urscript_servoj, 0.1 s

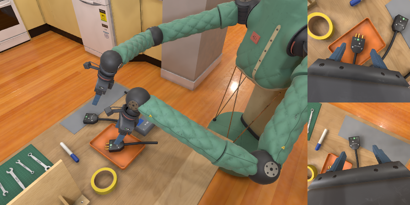R joints 73 19 -64 79 -137 97 68, 990 -47 143, 43 -15 -89, -33 -94 0, 80. L joints 58 30 -47 92 48 -89 27, 945 165 99, 44 -13 -89, -27 -96 1, 74. Torso joints 535. Camera 984 719 792, -24 -68 -70, -94 34 -1
servoj([1.2821, 0.3296, -1.1196, 1.3821, -2.3841, 1.6860, 1.1817]) # right
rq_move(69) # right
servoj([1.0089, 0.5314, -0.8136, 1.6061, 0.8358, -1.5552, 0.4635]) # left
rq_move(83) # left
set_torso([0.535])

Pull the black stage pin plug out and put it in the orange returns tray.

servoj([1.0413, 0.5380, -0.7931, 1.6385, 0.8637, -1.6150, 0.4754]) # left
